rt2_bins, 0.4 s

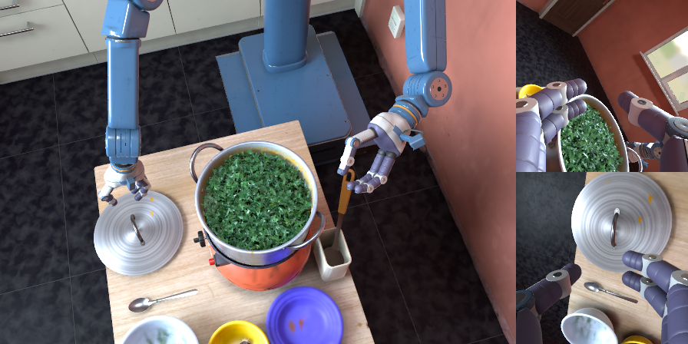R 557 -610 234, 7 -26 -96, -27 93 -27, 41, tips 0 -30 146, 12 28 147, -12 28 147. L 770 -126 518, 54 -83 -16, -46 -45 76, 31, tips 0 25 145, 12 -24 147, -12 -24 147. Camera 1133 -375 1381, -44 8 -90, 24 97 -3

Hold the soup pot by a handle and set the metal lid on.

0 128 128 100 128 128 128 171 128 128 128 128 128 128 128 128 128 128 128 100 128 128 128 191 128 128 128 128 128 128 128 128 128
